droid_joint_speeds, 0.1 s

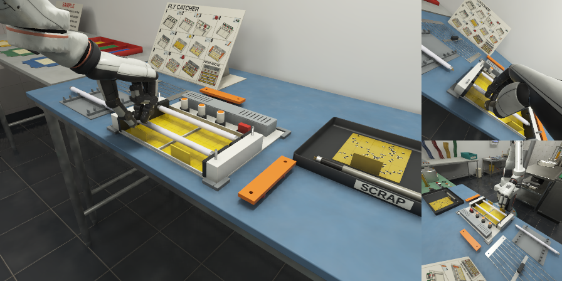R joints -42 7 121 -78 35 86, 555 312 72, 18 -1 -98, 98 4 18, 5, tips 22 52 176, 34 79 178, 9 78 178, -15 61 79, -31 59 72. Torso joints 416. Base. Camera 182 -231 380, 67 55 -50, 64 -77 1

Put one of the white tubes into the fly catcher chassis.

[-0.18, 0.03, -0.48, 0.49, 0.41, -0.71, 0.93, 0.000, 0.000, 0.000, 0.000, 0.015, -0.001, 0.000, 0.036, -0.001, 0.000, 0.010, 0.030, -0.003, 0.000, 0.033, -0.001, 0.000, 0.000, 0.00]
